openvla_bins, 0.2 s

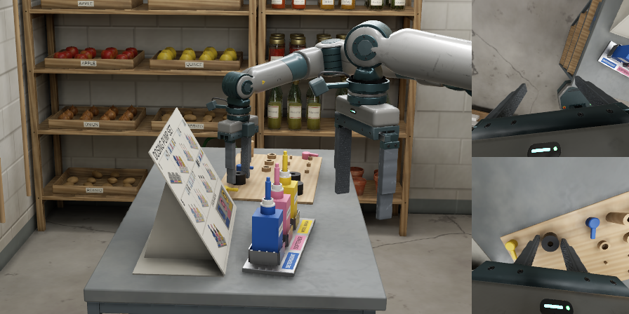R 7 54 2203, 0 96 27, 60 -22 77, 56. L 212 69 1320, 0 96 27, -36 -25 90, 128. Base. Camera 679, 0 -96 -27

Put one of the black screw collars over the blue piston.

128 128 128 128 128 128 65 128 128 128 128 128 128 255 128 128 128
